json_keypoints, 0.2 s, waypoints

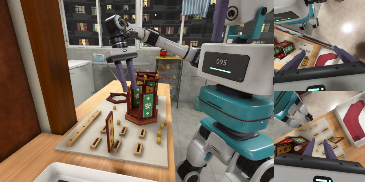R 505 -101 254, -18 23 -96, 90 43 -6, 38. L 330 200 455, 0 0 -100, 0 100 0, 128. Base. Camera 645 440 442, -28 -90 -34, -95 30 1
{"right": {"points": [526.0, -128.9, 368.7, 478.6, -113.5, 255.7, 531.3, -88.2, 252.2]}, "left": {"points": [330.1, 200.5, 574.6, 330.1, 274.5, 454.6, 330.3, 126.5, 454.6]}, "base": [0.0, 0.0, 0.000]}

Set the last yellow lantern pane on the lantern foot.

{"right": {"points": [541.3, -116.3, 363.4, 498.3, -95.1, 249.6, 554.4, -79.0, 246.4]}, "left": {"points": [330.0, 200.6, 574.6, 330.0, 274.5, 454.6, 330.2, 126.5, 454.7]}, "base": [0.1, 0.0, 0.000]}
